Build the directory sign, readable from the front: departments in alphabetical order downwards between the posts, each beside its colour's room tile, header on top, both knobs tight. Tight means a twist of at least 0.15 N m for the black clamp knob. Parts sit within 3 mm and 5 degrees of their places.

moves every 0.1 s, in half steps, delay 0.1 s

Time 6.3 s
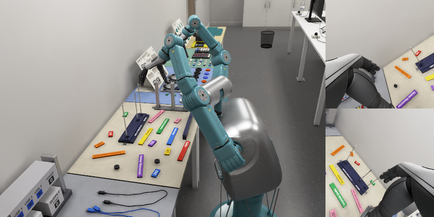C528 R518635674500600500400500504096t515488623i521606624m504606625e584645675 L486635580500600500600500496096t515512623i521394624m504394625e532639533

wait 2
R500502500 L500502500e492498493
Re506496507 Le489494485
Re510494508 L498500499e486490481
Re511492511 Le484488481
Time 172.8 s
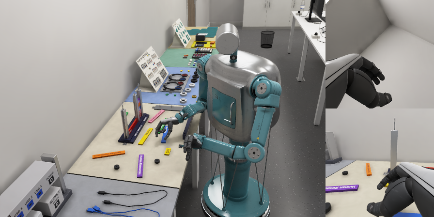C528 R490732602465570437407485534023t515521625i515573626m507544574e562722688 L520694510474517405506598517032t514477625i521430625m504430625e601713531

R534520440511482477500e451504461
R524516456511488483500e461502467
R514508475508494490500
hold
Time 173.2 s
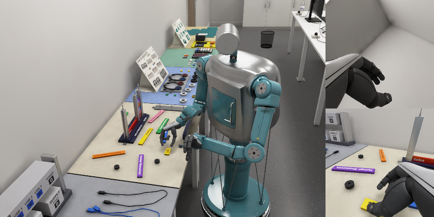C528 R497736590484578440403498523023t515521625i515573626m507544574e553724679 L520694510474517405506598517032t514477625i521430625m504430625e601713531

R500500500501498498500
hold
R499500502
R499502502
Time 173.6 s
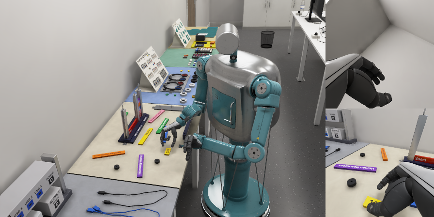C528 R497736590486579441402499522023t515521625i515573626m507544574e553723678 L520694510474517405506598517032t514477625i521430625m504430625e601713531

R499512502
R497522501
R498532499
R498538499498502499500
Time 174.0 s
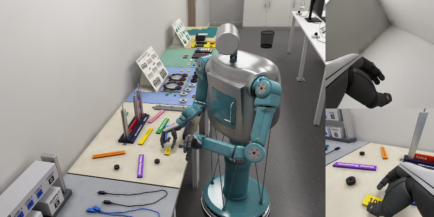C528 R497740590486579441402499522023t515521625i515573626m507544574e553723679 L520694510474517405506598517032t514477625i521430625m504430625e601713531

R499534502
R499526502
R500516500
hold
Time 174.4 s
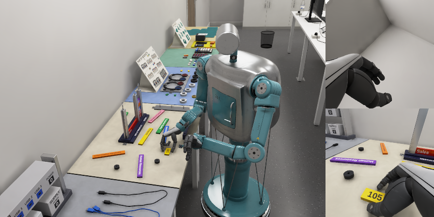C528 R497746590485579440403499523023t516521625i515573626m507544574e555724680 L520694510474517405506598517032t514477625i521430625m504430625e601713531

Rt499499500
hold
Rt499503500i500496500
Rt499505500i500494500
Ri500494500
Rt499506500i500493500
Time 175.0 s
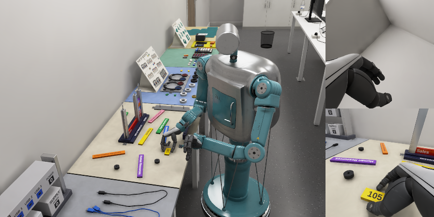C528 R497746590485578440403499523019t516523625i515570626m507544574e555723680 L520694510474517405506598517032t514477625i521430625m504430625e601713531

Rt499505500i500493500
Rt498505500i500493500
Rt499504499i500494499
Rt500511497i502487496m500500498
Rt501519494i503481493m500500497
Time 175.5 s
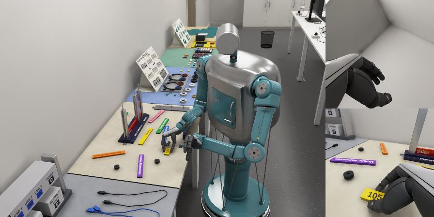C528 R497746590485578440403499523013t516526625i515565627m507544574e555723680 L520694510474517405506598517032t514477625i521430625m504430625e601713531

Rt501521493i503480492m500500497
R500502500t501522493i503479492m500500497
R500490500i503480493m500500497
R500474500t500521494m500500497
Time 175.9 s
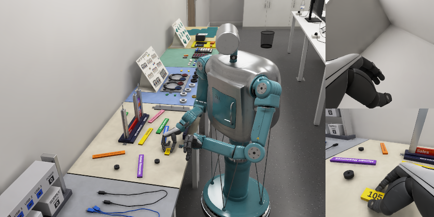C528 R497746590485578440403499523011t517527624i515563625m507544571e555724680 L520694510474517405506598517032t514477625i521430625m504430625e601713531

R500456504501500503500t500518495i503483495m500500497e488498502
R502450518502500507500t500512497i502488497m500500497e489496513
R501456552503500519500t500511497i501490497m500500497
R499464585508500529500t501511498m500500497
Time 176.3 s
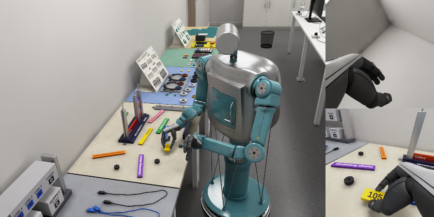C528 R497738592483579441403497523012t516527624i516564626m507544567e553723681 L520694510474517405506598517032t514477625i521430625m504430625e601712531

R496466602509500536500t501512497i501488496m500500497
R495464601509500538500t501514496i502486496e515462609
R492462598509500538500t502516496i503485496m500501498e509452607
R488462596509502538500t502518495i503483495e510444601
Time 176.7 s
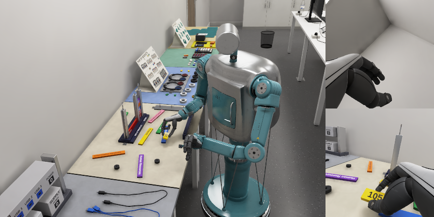C528 R495730612465576445406472522012t516527625i515564626m507544564e557718701 L520694510474517405506598517032t514477625i521430625m504430625e601713531

R485462593509502538500t502520494i503481493
R484460590509502536500t502521493i503479492
R479460586511502537500
R476458583511500539500i503480493e494424571
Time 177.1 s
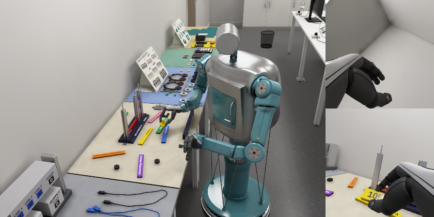C528 R492721632445567450418447520012t516527624i515563625m507545562e559704722 L520694510474517405506598516032t514477625i521430625m504430625e601713531

R472460581511500539500t502521494e487422561
R469460578509502538500e485426550
R466458575509502538500
R466458570509502538500
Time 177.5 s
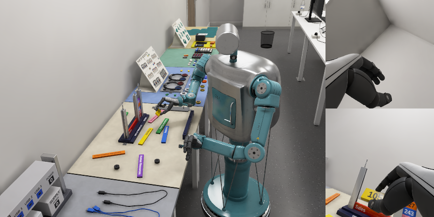C528 R485712650428553454436425515012t516527624i515563625m507545562e556688735 L520694510474517405506598516032t514477625i521430625m504430625e601712531

R463458567509502538500
R459458566509502538500
R454458563509502538500e479464511
R452460561509502538500e477470508
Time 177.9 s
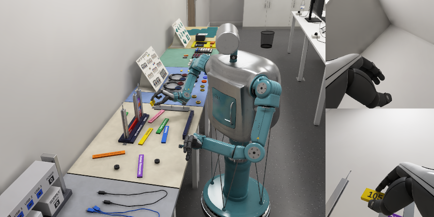C528 R477702664416534457459409509012t516527624i515563625m507545562e553675741 L520694510474517405506598517032t514477625i521430625m504430625e601712531

R450460556509502538500
R446462554509502538500t502519495i503483495
R444462549509502536500t501513497i502489497
R444468543508502533500t501511497i501490497
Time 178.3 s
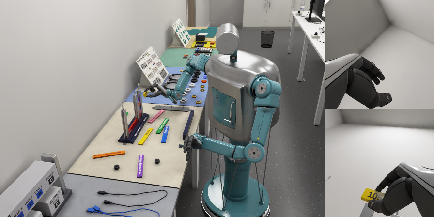C528 R466693676410512459486401503012t516527625i515564626m507545562e548671742 L520694510474517405506598517032t514477625i521430625m504430625e601713531

R450486530505502521500t501513497i501487497
R458502518t501515496i502485496
R468508509t501513497i502487496
R476508506t501510498i502489497
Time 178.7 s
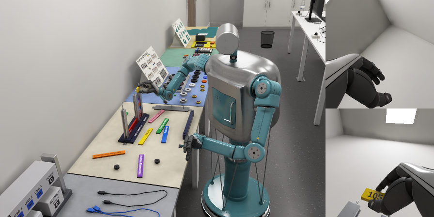C528 R455689683409499459502400499012t516527625i515564626m507545562e542672740 L520694510474517405506598517032t514477625i521430625m504430625e601713531

R486504503
Rt501511497
hold
hold
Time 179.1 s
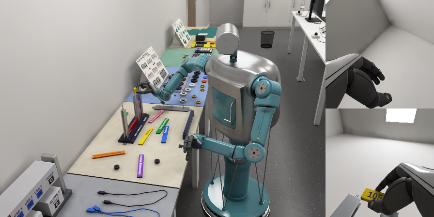C528 R452690684409499460502400499013t516527625i515564626m507545562e540673739 L520694510474517405506598517032t514477625i521430625m504430625e601713531

R502504501
R504508500498498499500
R504510500
R502510501500498500500
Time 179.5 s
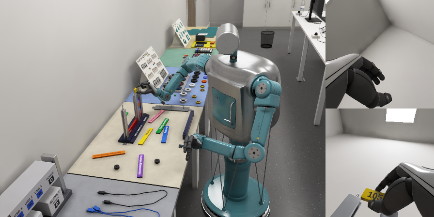C528 R452690684409499459501400500013t516527624i515564626m507545562e540674739 L520694510474517405506598517032t514477625i521430625m504430625e601713531

R500510500
R500510500
R500510500
R500510500
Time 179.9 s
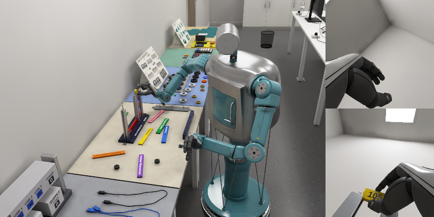C528 R452693684409499458501400500013t516527624i515564626m507545562e540675738 L520694510474517405506598517032t514477625i521430625m504430625e601713531

R500508500
hold
hold
hold
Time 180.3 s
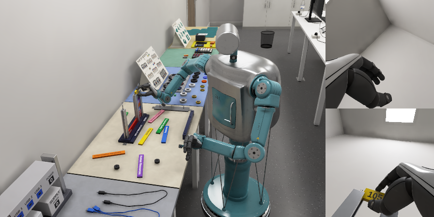C528 R452694684409499458501400500013t516527624i515564626m507545562e540676738 L520694510474517405506598517032t514477625i521430625m504430625e601713531

R500526500
R500548500
R500538500
R500514500
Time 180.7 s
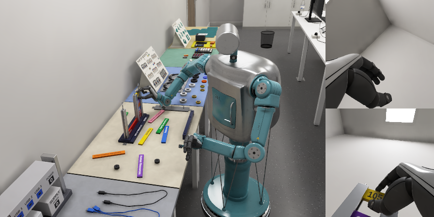C528 R452700684409499458501400500013t516527624i515564626m507545562e540681736 L520694510474517405506598517032t514477625i521430625m504430625e601713531

hold
R500500500
Rt501508498i501492498
R500502500t500503499i500497499
R500504500t500499500i500501500
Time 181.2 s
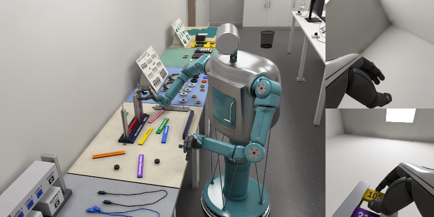C528 R452701684409499458501400500013t516526624i515564626m507545562e540682735 L520694510474517405506598517032t514477625i521430625m504430625e601713531

Rt500499500i500501500
Rt500498500i500502500
R504500500t500498500i500502500
R507500498t500496500i500506500m500499502
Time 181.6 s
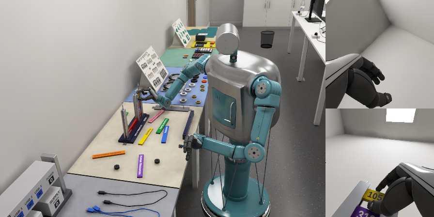C528 R453701684409499458501400500016t516524625i515566626m507545562e540683735 L520694510474517405506598517032t514477625i521430625m504430625e601713531

R510500497i500504500m500499506
R510502497t499498500
R507502498m499500506
R512502498t499501500m499500506
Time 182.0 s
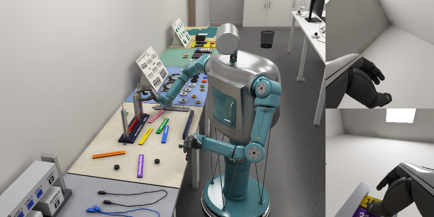C528 R454702683409499458501400500021t516521625i515571626m507544568e541682735 L520694510474517405506598517032t514477625i521430625m504430625e601713531

R529498492m500500502
R548496487i500499499m500500502
R557496486t500502500m500500502
R553496486
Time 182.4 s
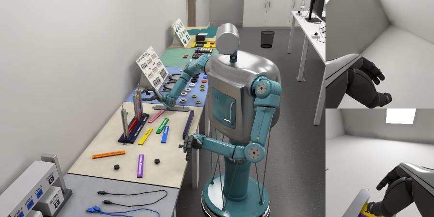C528 R462701682409499458501400500020t515522625i515570625m506544572e544681737 L520694510474517405506598517032t514477625i521430625m504430625e601713531

R532496491m500500502
R512498496
hold
hold
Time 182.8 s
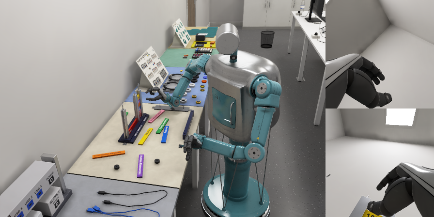C528 R468701680409499458501400500018t515523625i515570625m506544574e547679738 L520694510474517405506598517032t514477625i521430625m504430625e601713531

R497474503500502500500t500497500i500503500
R495444507500506500500
R489418511503516499500
R483408517504524500500e533460520
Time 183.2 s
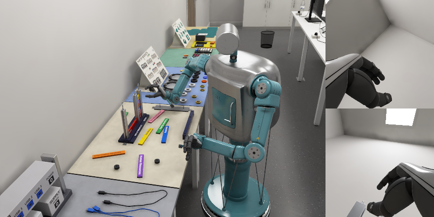C528 R467693681408499461501400499022t515521625i515573625m506544574e546674740 L520694510474517405506598517032t514477625i521430625m504430625e601713531

R480414524505532498500e565498510
R477426532505536498500e576534498
R476440534506538496500e566554485
R479450532505538493500e543548483
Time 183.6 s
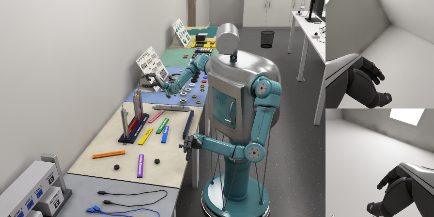C528 R462676687401503484498400495023t515520625i515573625m506544574e557672742 L520694510474517405506598516032t514477625i521430625m504430625e601712531

R480460533503538493500
R480468535504536491500
R480474535504536489500
R480476533504536489500e475506497
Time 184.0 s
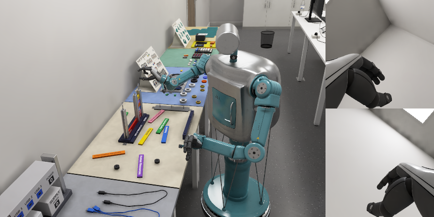C528 R457668696401510511490401494023t515520625i515573625m506544574e562680739 L520694510474517405506598517032t514477625i521430625m504430625e601712531

R482480534503538486500e468502500
R483482536503538486500e464500499
R486486535502536484500e462498498
R486490535500534483500e458496496
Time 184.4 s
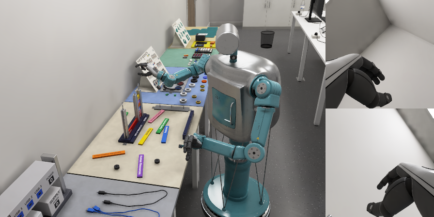C528 R454664704409518538479402496023t515520625i515573625m506544574e556681739 L520694510474517405506598517032t514477625i521430625m504430625e601713531

R487494533499534480500e456494498
R489496534497534480500e454490497
R491498533495532479500
R491502533496530477500
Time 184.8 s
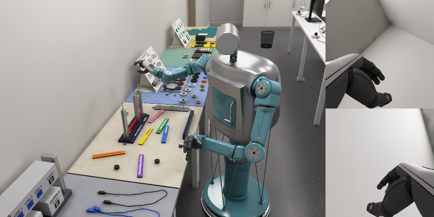C528 R452663712425531558465406504023t515520625i515573625m506544574e547679738 L520694510474517405506598517032t514477625i521430625m504430625e601713531

R490504531494530476500
R493508529491528475500
R493510528489526474500
R494512526489524474500e457472494
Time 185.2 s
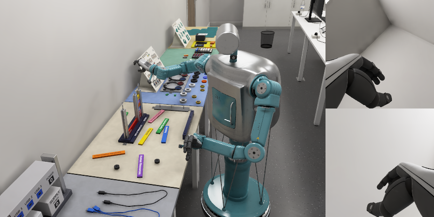C528 R451665719445546570451415518023t515520625i515573625m506544574e538677737 L520694510474517405506598517032t514477625i521430625m504430625e601712531

R495514524487524473500e459468495
R496518522483522472500e465474495
R495520517481518471500
R494520515481514473500
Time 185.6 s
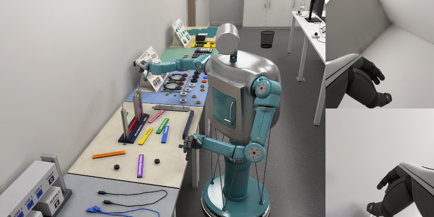C528 R451669725468563571439429535023t515520625i515573625m506544574e530671735 L520694510474517405506598517032t514477625i521430625m504430625e601713531

R497510507488508482500
R499504502
hold
R500500500
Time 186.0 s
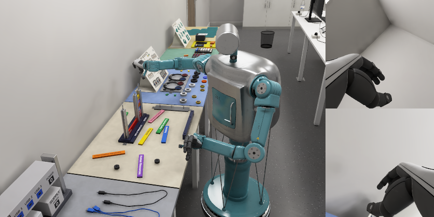C528 R450672726479571568434439543023t515520625i515573625m506544574e526669734 L520694510474517405506598517032t514477625i521430625m504430625e601713531

R499502502498500499500
R498510506491504490500
R494520509481510477500
R493528506474508473500
R492530503472504474500
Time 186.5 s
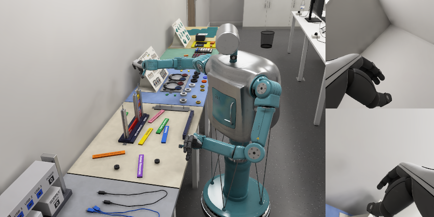C528 R450674727487576563431447550023t515520625i515573625m506544574e524667734 L520694510474517405506598517032t514477625i521430625m504430625e601713530

R491530501471502476500
R490530498470500477500e487486495
R488532493469498479500e491490496
R487532490466496482500e491498494
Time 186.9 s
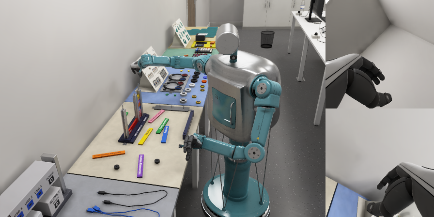C528 R449681726504589546424473560023t515520625i515573625m506544574e521665733 L520694510474517405506598517032t514477625i521430625m504430625e601713531

R485530490465494486500e495506496
R484532487464490488500
R482532486465488491500
R481530484466488493500
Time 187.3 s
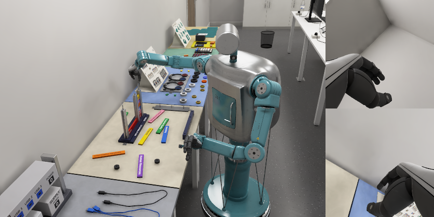C528 R446689723514596522420497560023t515520625i515573625m506544574e520666732 L520694510474518405506598517032t514477625i521430625m504430625e601713531

R479530483465486497500
R477530482464484499500
R475530482465484501500
R473530481465484506500
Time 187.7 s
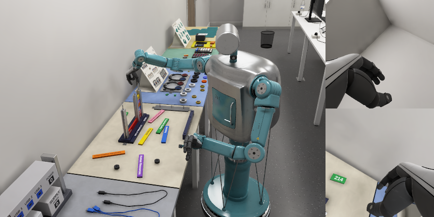C528 R442695719516599498414515549023t515520625i515573625m506544574e519670730 L520694510474517405506598517032t514477625i521430625m504430625e601713530

R471530480466484510500
R471530482467484513500
R471532482468486515500
R470536484470486516500
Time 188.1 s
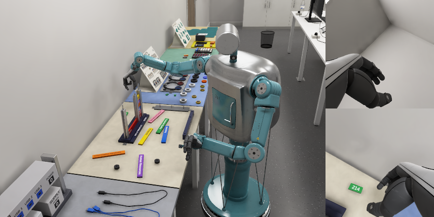C528 R436702714513596475408521534023t515520625i515573625m506544574e519677727 L520694510474517405506598517032t514477625i521430625m504430625e601713530

R469540486471486519500
R469544486472488521500
R470556488472488523500
R469570490473490526500
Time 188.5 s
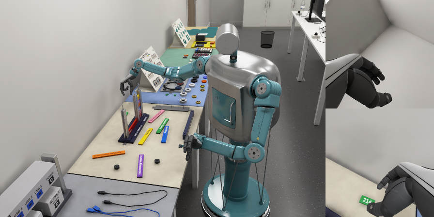C528 R429710709504590456403514520023t515520625i515573625m506544574e520685722 L520694510474517405506598517032t514477625i521430625m504430625e601713530

R473586492478492524500
R479596494484496519500
R486590497489498511500
R494572500495498507500
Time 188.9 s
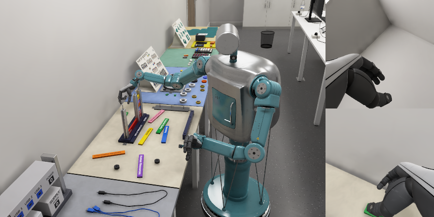C528 R423727707493580441401501513023t515520625i515573625m506544574e519694714 L520694510474517405506598517032t514477625i521430625m504430625e601713530

R497540501
R500514500
hold
hold
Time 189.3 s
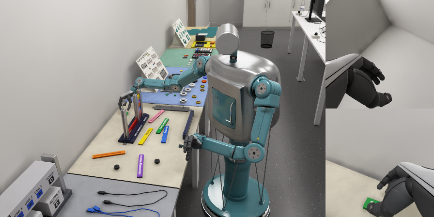C528 R422736707491578439401498512023t515520625i515573625m506544574e517695711 L520694510474517405506598517032t514477625i521430625m504430625e601713530

R500510500
R502522501
R502532501501502498500
R501536503
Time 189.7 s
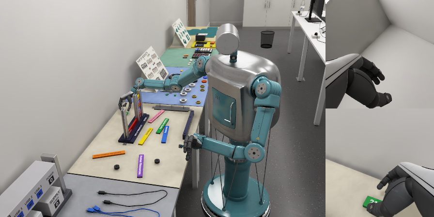C528 R422739707491579439401498512023t515520625i515573625m506544574e517696710 L520694510474517405506598517032t514477625i521430625m504430625e601713530

R499534502
R502528501
R500516500
R500506500
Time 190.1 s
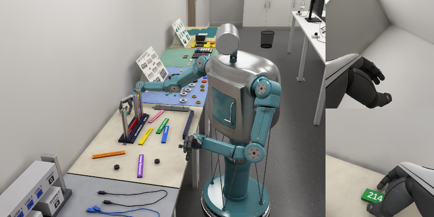C528 R422746707491579439401499513023t515520625i515573625m506544574e515695708 L520694510474517405506598517032t514477625i521430625m504430625e601713530

hold
hold
Rt499506500i500496500
hold
Rt499506500i500496500
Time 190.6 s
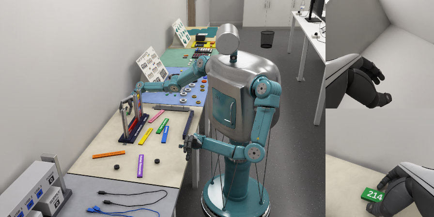C528 R422746707491579439401499513022t516521625i515572625m506544574e515695708 L520694510474517405506598517032t514477625i521430625m504430625e601713530

Rt499505499i500496500
Rt498505499i500496500
Rt498505500i500496500
Rt498499500i499500500
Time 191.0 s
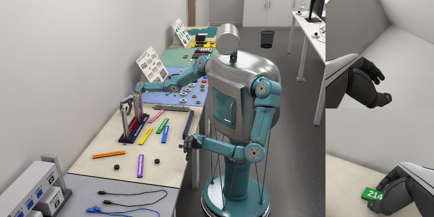C528 R422746707491579439401499513014t517527624i516568625m506544574e515695708 L520694510474517405506598517032t514477625i521430625m504430625e601713530

Rt499506498i500494498m500500499
Rt500513496i502486496m500500497
Rt501519494i503482494
R500494500m500500497
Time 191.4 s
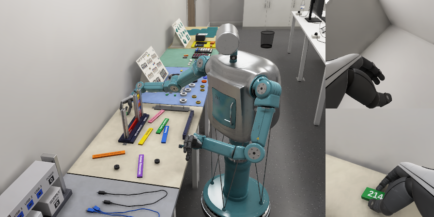C528 R422746707491579439401499513011t517528624i515566625m506544572e515695708 L520694510474517405506598517032t514477625i521430625m504430625e601713530

R500480500t500518495i502483495m500500497
R502462501t500512497i501489497m500500497
R505448504t500507499i501494499m500500497
R516436515502502501500m500500497
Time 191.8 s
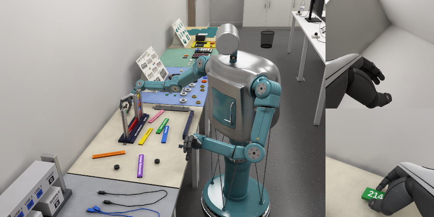C528 R423741707491579439401499513011t516529624i515566625m507544569e517696709 L520694510474517405506598517032t514477625i521430625m504430625e601713530

R532420528506508502500m500500497
R543414538512514507500m500500497
R542418547517518511500t501509497i501490497m500500497
R535428548519520516500t501511497i501488497m500501498
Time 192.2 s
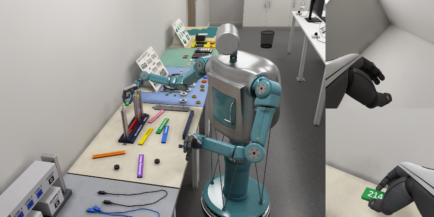C528 R429724714484583446402494520012t516528624i516566625m507544565e527697717 L520694510474517405506598516032t514477625i521430625m504430625e601713530

R527436545521522519500t501513496i501486496m500501498
R523440539519522523500t501515496i502485496
R518442535518520524500t502517495i503484495
R514444529519518527500t501515496i502486496
